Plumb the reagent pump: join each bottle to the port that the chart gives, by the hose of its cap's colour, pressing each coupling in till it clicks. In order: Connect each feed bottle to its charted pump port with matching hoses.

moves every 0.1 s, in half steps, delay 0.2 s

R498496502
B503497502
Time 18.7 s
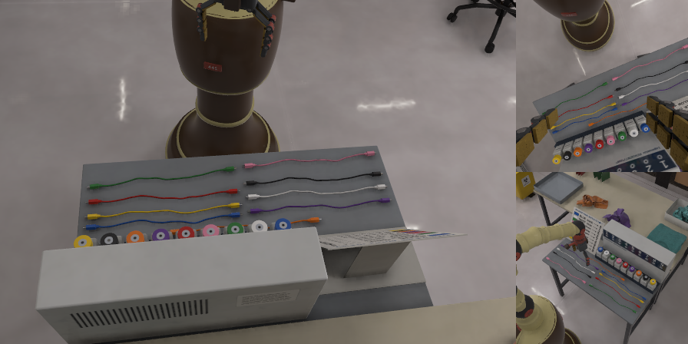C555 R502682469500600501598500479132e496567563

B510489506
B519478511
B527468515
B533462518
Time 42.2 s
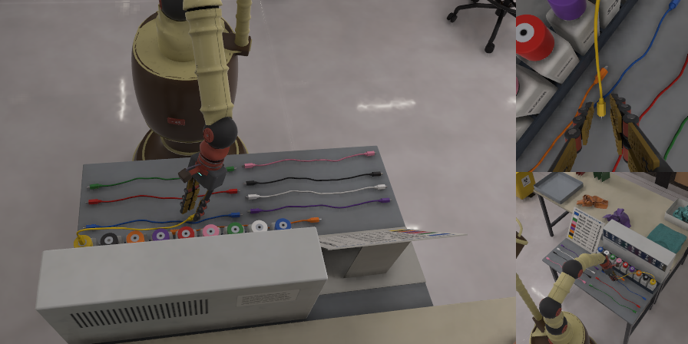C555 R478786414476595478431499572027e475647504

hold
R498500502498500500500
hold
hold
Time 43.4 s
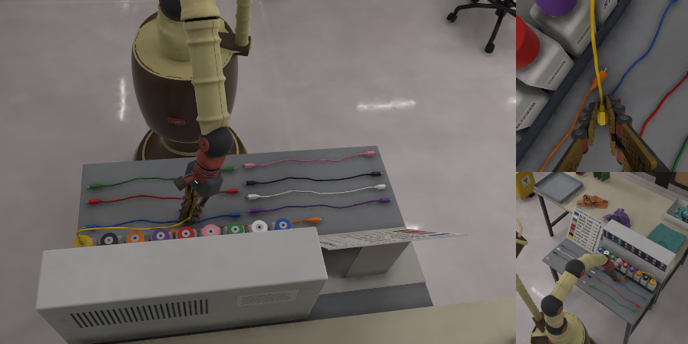C555 R478788413476594478431499572014e475649502

hold
R500494502
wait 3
R499464506
R497430510500504498500
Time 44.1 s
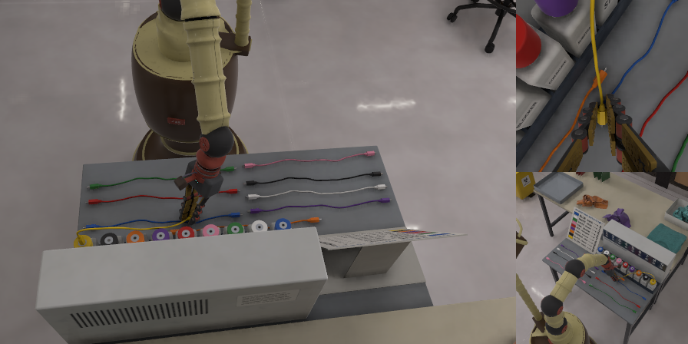C555 R478787413476594478431499572014e475649502

R487398515499522494500
R474390518499542490500
R465394513497556488500
R459408510497562488500
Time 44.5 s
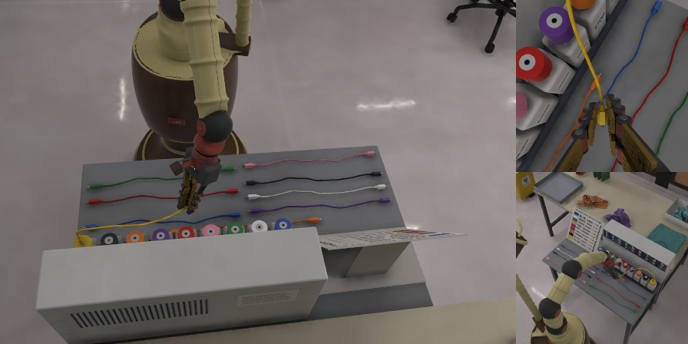C555 R475766416477595480448505585014e472639511

R455422508497564488500
R455426506497564486500
R453432506495562485500
R453436504495562485500
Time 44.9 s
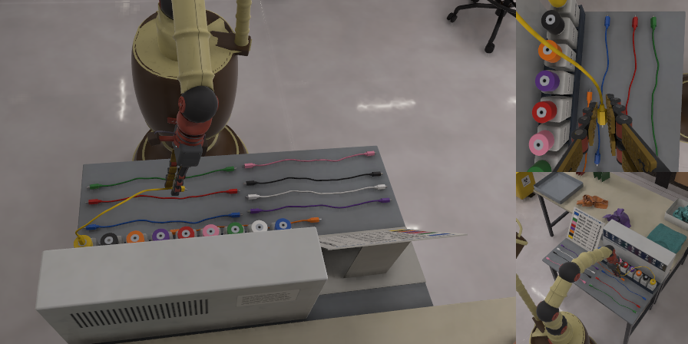C555 R466750417479597488492510599014e467633516

R454440498495564485500
R453442489497564486500
R452448481497562488500
R450452475495562487500
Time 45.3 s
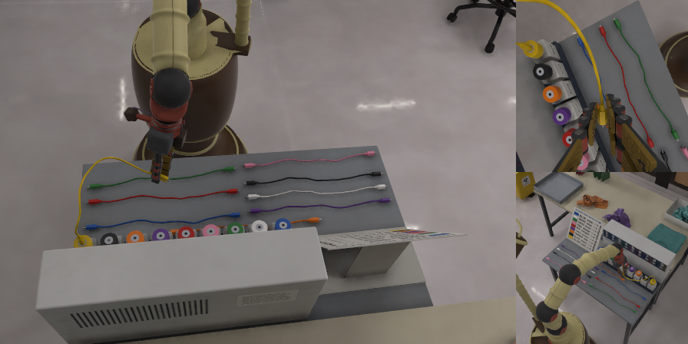C555 R456738415485599493540512591014e462630518

R451456465495562487500
R452460457495562485500
R453468445493560485500
R454476435493560487500
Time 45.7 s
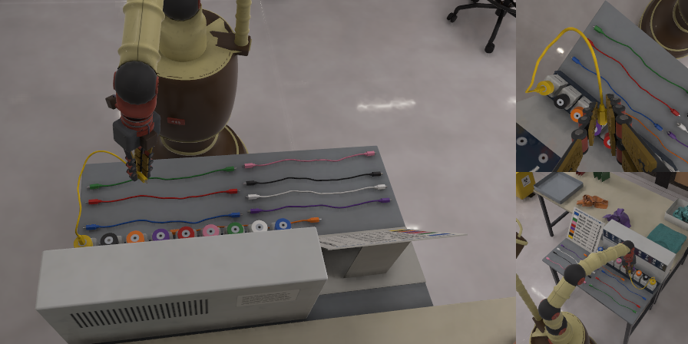C555 R446729407493600496577508563014e457630512

R453486421493562487500
R452498409495558487500
R459522400495542489500
R470542399494524495500
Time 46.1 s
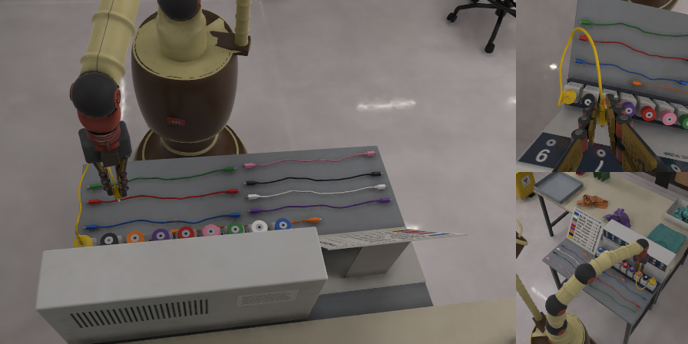C555 R437727391499600495596502528014e451637497

R484552416496510500500
R495548443
R500528474
hold
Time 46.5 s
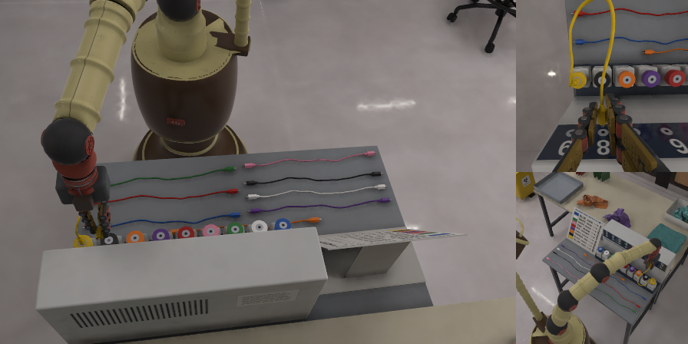C555 R433739372501600494599500516014e447651481

hold
hold
R500500500500500500500
hold
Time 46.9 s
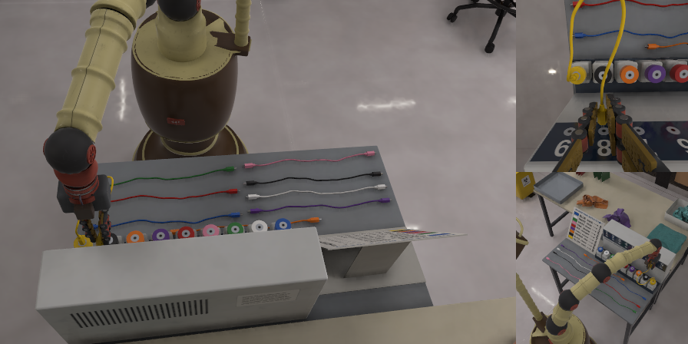C555 R433739372501600493599500516014e447652480

hold
R500498498500502498500
R503502494
R503504490
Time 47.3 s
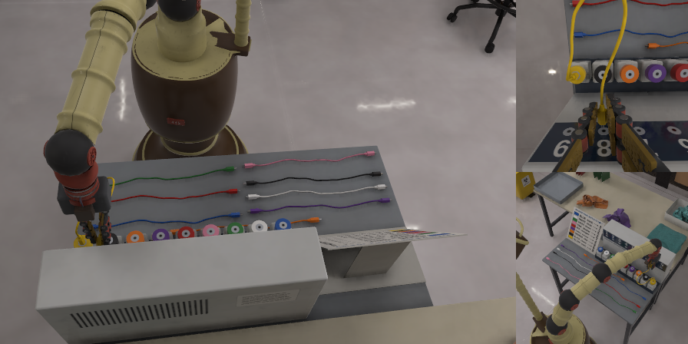C555 R433739371501600493599500516014e447652480

R503500492
R501496494
R500496498
R500496498
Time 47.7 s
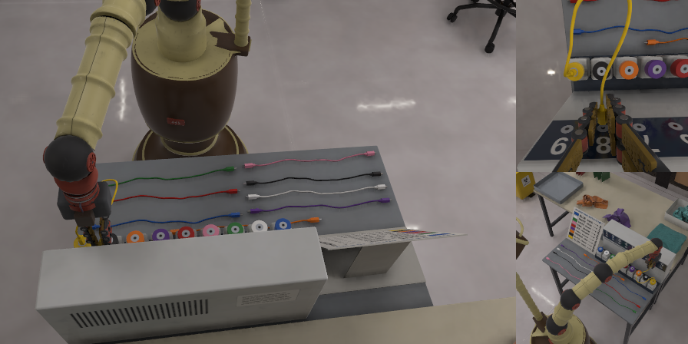C555 R434740369501600493599500515014e447654477

R500494496
R500494496
hold
hold
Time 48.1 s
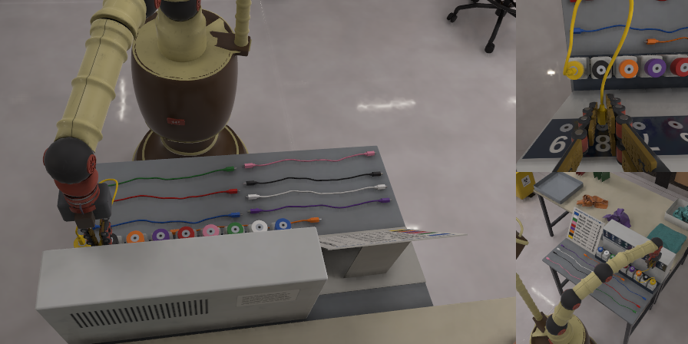C555 R434740368501600494599499515014e447656476

hold
R500494496
R501492490
R501492488
R503492488
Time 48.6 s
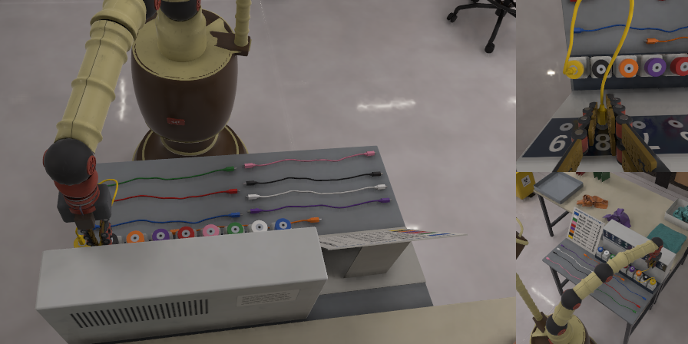C555 R434740368501600494599499515014e447657475

R503492488
R503492486
hold
hold
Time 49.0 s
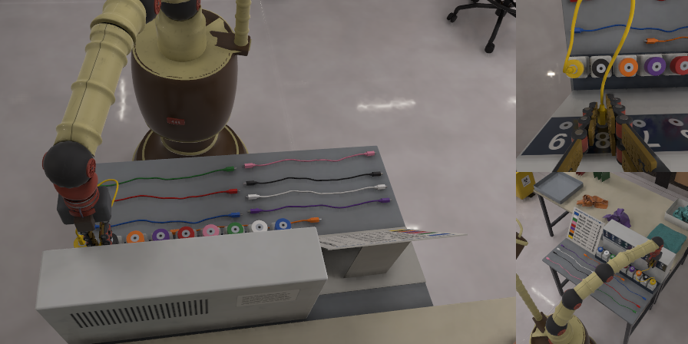C555 R434740367501600495599499515014e447658474

hold
hold
R500494498
R498496502496500500513
